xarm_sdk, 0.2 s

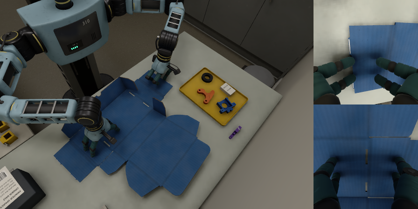R 518 -194 14, 0 0 -100, 15 -99 0, 112, tips 19 -65 131, 19 66 131, -19 66 131, -19 -65 131. L 449 163 3, 3 -21 -98, 14 -97 21, 35, tips 19 24 109, 19 -26 111, -19 -26 111, -19 24 109. Base. Camera 830 -255 739, -34 38 -86, 68 73 6
right.set_servo_cartesian([518.0, -194.0, 14.3, -179.9, -0.2, 8.8])
right.set_gripper_position(850)
right.move_thumb(18.8, -65.5, 130.6)
right.move_index(18.6, 66.4, 130.9)
right.move_middle(-18.6, 66.4, 130.8)
right.move_ring(-18.6, -65.4, 131.5)
left.set_servo_cartesian([448.9, 162.9, 3.3, 167.8, 0.1, 8.3])
left.set_gripper_position(263)
left.move_thumb(18.6, 24.5, 109.2)
left.move_index(18.6, -26.3, 110.5)
left.move_middle(-18.6, -26.4, 110.6)
left.move_ring(-18.6, 24.2, 109.1)
base.move(0.0, 0.0, 0.0)

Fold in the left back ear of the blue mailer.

right.set_servo_cartesian([519.2, -193.5, 2.8, -180.1, -0.1, 7.8])
right.set_gripper_position(765)
right.move_thumb(19.4, -63.1, 131.4)
right.move_index(18.6, 60.1, 133.9)
right.move_middle(-18.6, 55.4, 134.2)
right.move_ring(-18.6, -58.5, 134.1)
left.set_servo_cartesian([450.8, 158.3, 14.6, 167.7, 0.1, 8.3])
left.set_gripper_position(243)
left.move_thumb(18.6, 24.3, 109.5)
left.move_index(18.6, -24.0, 109.0)
left.move_middle(-18.6, -23.8, 109.4)
left.move_ring(-18.6, 24.5, 108.8)
base.move(0.1, -0.1, 0.0)
